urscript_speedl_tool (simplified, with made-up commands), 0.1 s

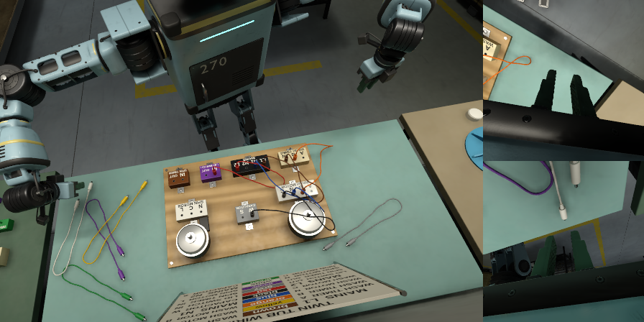R -598 840 377, 1 85 53, -100 1 1, 23. L 360 682 629, -7 99 13, 89 1 46, 23. Base. Camera 916, -4 88 48, 100 5 0

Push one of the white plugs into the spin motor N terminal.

right: speedl(in_tool([0.002, 0.005, 0.012, 0.00, 0.00, 0.00]), a=5)
right: rq_move(202)
left: speedl(in_tool([0.000, 0.000, 0.000, 0.00, 0.00, 0.00]), a=5)
left: rq_move(202)
set_base([0.000, 0.000, 0.00])
